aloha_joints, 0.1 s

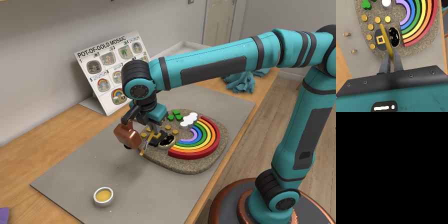R joints -57 -4 106 -15 92 -47, 383 387 138, 9 -33 -94, -96 -26 0, 10. Camera -124 783 645, 61 -55 -57, -65 -76 2
[-0.991, -0.074, 1.848, -0.258, 1.597, -0.824, 0.09]

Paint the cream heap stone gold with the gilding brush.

[-0.876, -0.164, 1.927, -0.240, 1.548, -0.936, 0.06]
